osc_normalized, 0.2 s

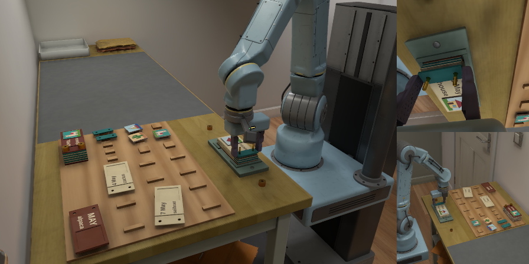R 355 120 829, 1 0 -100, 100 0 1, 58. Camera 714 749 1247, -34 -83 -45, -92 38 -1

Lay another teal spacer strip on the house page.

[-0.001, 0.000, -0.031, 0.000, 0.000, 0.000, -0.49]
